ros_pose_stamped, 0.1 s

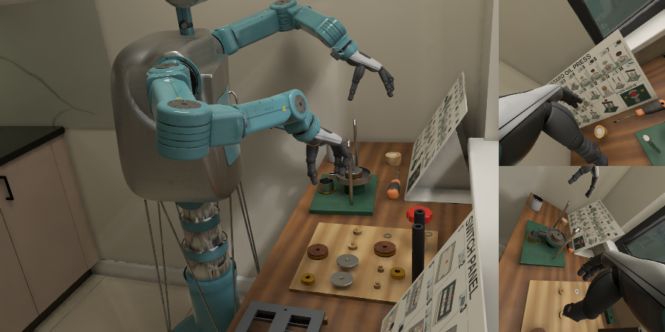R 394 -231 190, 1 0 -100, 80 61 1, 60, tips 15 9 124, 24 84 126, 7 84 126. L 543 165 262, 0 0 -100, -100 -8 0, 96, tips 15 12 123, 24 -105 124, 6 -106 125. Base. Camera 380 -1303 680, -14 91 -39, 99 10 -12
right_pose: {position: {x: 0.3943, y: -0.2313, z: 0.1902}, orientation: {x: 0.444, y: 0.896, z: 0.002, w: 0.002}}
right_gripper: {position: 0.0597}
right_thumb: {thumb_x: 0.0152, thumb_y: 0.0094, thumb_z: 0.1245}
right_index: {index_x: 0.0243, index_y: 0.0838, index_z: 0.1255}
right_middle: {middle_x: 0.0066, middle_y: 0.0844, middle_z: 0.1258}
left_pose: {position: {x: 0.5429, y: 0.1655, z: 0.2623}, orientation: {x: 0.734, y: -0.679, z: 0.001, w: 0.001}}
left_gripper: {position: 0.0960}
left_thumb: {thumb_x: 0.0152, thumb_y: 0.0120, thumb_z: 0.1231}
left_index: {index_x: 0.0239, index_y: -0.1054, index_z: 0.1244}
left_middle: {middle_x: 0.0060, middle_y: -0.1062, middle_z: 0.1253}
base: {forward: 0.0000, left: 0.0000, turn_left: 0.000}

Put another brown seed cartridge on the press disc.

right_pose: {position: {x: 0.3727, y: -0.2707, z: 0.1572}, orientation: {x: 0.428, y: 0.904, z: -0.002, w: 0.000}}
right_gripper: {position: 0.0603}
right_thumb: {thumb_x: 0.0152, thumb_y: 0.0093, thumb_z: 0.1244}
right_index: {index_x: 0.0243, index_y: 0.0840, index_z: 0.1255}
right_middle: {middle_x: 0.0066, middle_y: 0.0852, middle_z: 0.1258}
left_pose: {position: {x: 0.5430, y: 0.1656, z: 0.2623}, orientation: {x: 0.734, y: -0.679, z: 0.001, w: 0.000}}
base: {forward: -0.0002, left: -0.0002, turn_left: 0.000}
